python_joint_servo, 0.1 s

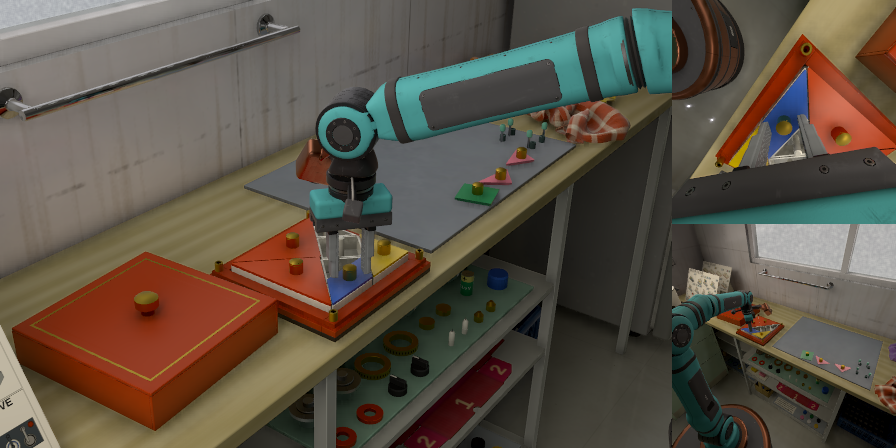R joints -19 -2 112 0 70 60, 591 179 864, 0 0 -100, 66 75 0, 38. Base. Camera -25 1103 1507, 51 -73 -46, -82 -57 1
arm.servo_j([-0.326, -0.032, 1.953, -0.002, 1.216, 1.045])
arm.gripper.move(0.038)
base.move(0.000, 0.000, 0.000)

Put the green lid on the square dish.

arm.servo_j([-0.320, -0.042, 1.926, -0.002, 1.255, 1.039])
